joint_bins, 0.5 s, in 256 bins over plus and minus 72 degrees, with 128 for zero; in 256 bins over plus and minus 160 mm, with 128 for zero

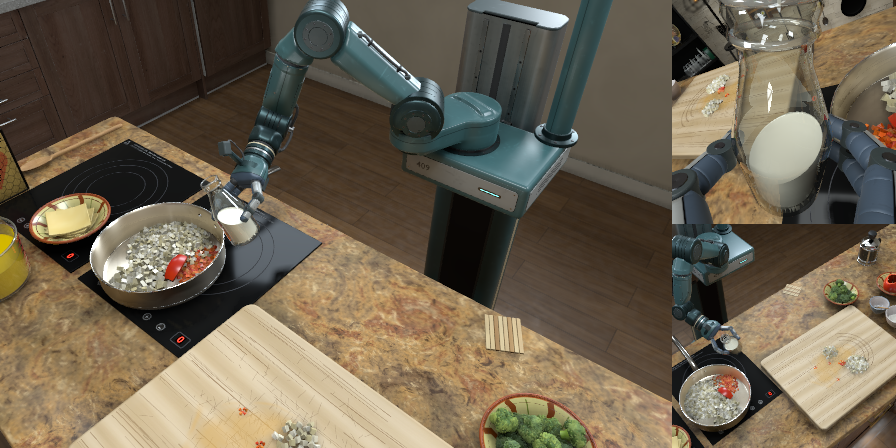R joints 22 39 42 119 92 67 -44, 532 -234 155, 88 31 -35, 16 -90 -40, 53, tips 0 -35 122, 10 32 123, -10 33 123. Torso joints 794. Camera 1023 397 816, -59 -46 -66, -61 79 0

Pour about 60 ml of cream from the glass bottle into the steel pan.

123 122 126 117 147 103 160 92 128 128 128 128 128 128 128 128 128 128
